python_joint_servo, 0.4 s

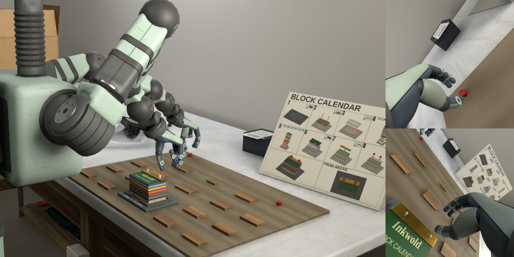R joints 139 -3 52 128 54 13 33, 424 -32 111, 3 -2 -100, 100 -1 3, 30, tips 13 17 105, 20 59 105, 5 60 106, -8 34 55. L joints 104 17 32 52 21 -10 -34, 723 249 49, 6 0 -100, -100 1 -6, 29, tips 12 -19 104, 20 -60 105, 5 -60 105, -8 -34 56. Torso joints 657. Base. Camera -388 -1130 566, 61 75 -25, 78 -62 4
right.servo_j([2.420, -0.052, 0.910, 2.236, 0.944, 0.233, 0.576])
right.gripper.move(0.030)
right.move_thumb(0.013, 0.017, 0.105)
right.move_index(0.020, 0.059, 0.105)
right.move_middle(0.005, 0.060, 0.106)
right.move_ring(-0.008, 0.034, 0.055)
left.servo_j([1.812, 0.303, 0.560, 0.902, 0.369, -0.175, -0.595])
left.gripper.move(0.029)
left.move_thumb(0.012, -0.019, 0.104)
left.move_index(0.020, -0.060, 0.105)
left.move_middle(0.005, -0.060, 0.105)
left.move_ring(-0.008, -0.034, 0.056)
torso.move(0.657)
base.move(0.000, 0.000, 0.000)

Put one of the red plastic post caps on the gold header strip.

right.servo_j([2.337, 0.208, 0.680, 2.102, 0.760, 0.321, 0.148])
right.gripper.move(0.028)
right.move_thumb(0.013, 0.019, 0.105)
left.servo_j([1.755, 0.291, 0.556, 0.866, 0.340, -0.158, -0.590])
left.gripper.move(0.019)
left.move_thumb(0.012, -0.024, 0.104)
left.move_index(0.020, -0.056, 0.105)
left.move_middle(0.005, -0.055, 0.105)
